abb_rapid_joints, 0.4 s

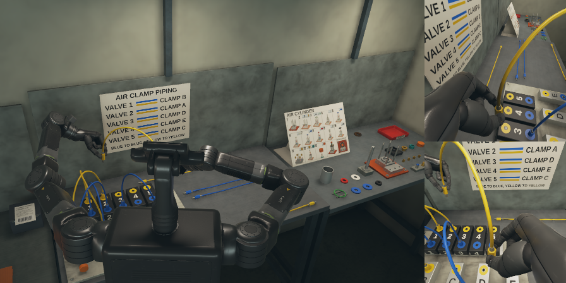R joints 87 36 -77 116 63 -58 89, 441 41 268, -11 61 -79, 98 18 0, 2, tips 14 35 125, 15 59 127, 6 45 62, -10 43 56, -22 42 50. L joints 83 39 -50 36 109 -95 -22, 575 317 268, -36 -51 -78, -82 58 0, 1, tips 15 -36 124, 16 -60 126, 7 -45 63, -10 -43 56, -22 -42 51. Torso joints 337. Base. Camera -682 -73 1110, 86 -4 -52, -1 -100 5
T_ROB_R: MoveAbsJ [86.9,35.6,-76.9,116.4,63.5,-57.7,89.3], vmax, fine, tool0;
T_ROB_R: g_MoveTo 1.7;
T_ROB_R: Set_thumb [14.3,35.5,124.5];
T_ROB_R: Set_index [15.5,59.1,126.6];
T_ROB_R: Set_middle [6.4,45.3,62.2];
T_ROB_R: Set_ring [-10.5,43.4,55.5];
T_ROB_R: Set_little [-22.2,42.2,50.4];
T_ROB_L: MoveAbsJ [83.4,39.4,-50.5,36.3,108.7,-94.9,-22.0], vmax, fine, tool0;
T_ROB_L: g_MoveTo 1.5;
T_ROB_L: Set_thumb [15.0,-35.8,124.2];
T_ROB_L: Set_index [16.1,-59.6,126.0];
T_ROB_L: Set_middle [6.8,-45.0,62.8];
T_ROB_L: Set_ring [-9.8,-43.5,56.1];
T_ROB_L: Set_little [-22.1,-42.4,50.7];
Set_torso [337.0];
Set_base [0.0,0.0,0.0];

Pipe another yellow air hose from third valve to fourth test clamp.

T_ROB_R: MoveAbsJ [78.7,35.5,-79.9,116.6,53.4,-53.7,90.8], vmax, fine, tool0;
T_ROB_R: g_MoveTo 0.0;
T_ROB_R: Set_thumb [15.1,53.5,118.3];
T_ROB_R: Set_index [18.5,41.1,120.4];
T_ROB_R: Set_middle [6.4,45.1,62.4];
T_ROB_R: Set_ring [-10.3,43.2,55.3];
T_ROB_R: Set_little [-21.8,42.2,50.7];
T_ROB_L: MoveAbsJ [77.0,40.3,-48.9,38.4,108.7,-91.2,-25.4], vmax, fine, tool0;
T_ROB_L: g_MoveTo 0.0;
T_ROB_L: Set_thumb [16.8,-51.6,118.9];
T_ROB_L: Set_index [18.4,-44.0,120.8];
T_ROB_L: Set_middle [6.6,-45.0,62.3];
T_ROB_L: Set_ring [-10.1,-43.0,55.7];
T_ROB_L: Set_little [-21.5,-41.9,50.2];
Set_base [0.0,0.1,0.0];
